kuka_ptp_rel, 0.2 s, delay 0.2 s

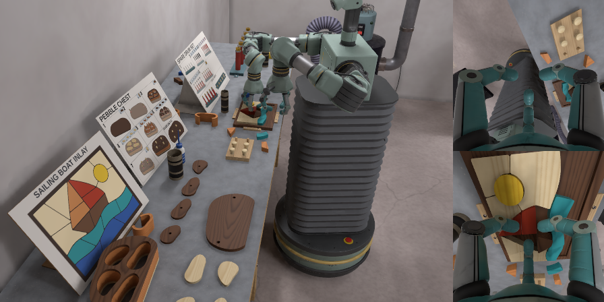R joints 87 18 -86 111 -130 114 102, 420 -15 36, 1 2 -100, -68 74 1, 34, tips 0 -25 133, 22 12 133, -22 13 133. L joints 134 68 -107 116 -113 133 -7, 360 362 224, 0 0 -100, 99 -14 0, 37, tips 0 27 133, 23 -14 133, -23 -13 132. Torso joints 326. Base. Camera 582 1763 981, -2 -83 -55, -100 2 0

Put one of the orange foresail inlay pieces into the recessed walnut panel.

R: PTP_REL {A1 -0.01, A2 0.04, A3 -0.01, A4 0.05, A5 0.00, A6 -0.02, A7 0.02}
R: GRIP(33.7)
L: GRIP(38.0)
